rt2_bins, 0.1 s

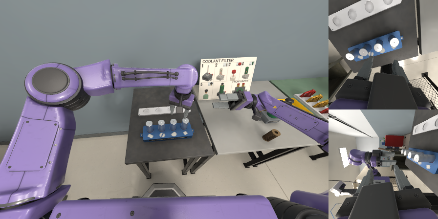R 471 -260 269, 0 100 0, 22 0 -97, 60. L 453 -80 210, 1 0 -100, -42 -91 0, 56. Camera 126 -1 637, 64 -1 -77, -2 -100 0

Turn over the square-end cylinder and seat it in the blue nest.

0 128 128 128 128 128 128 93 128 129 129 128 128 128 102
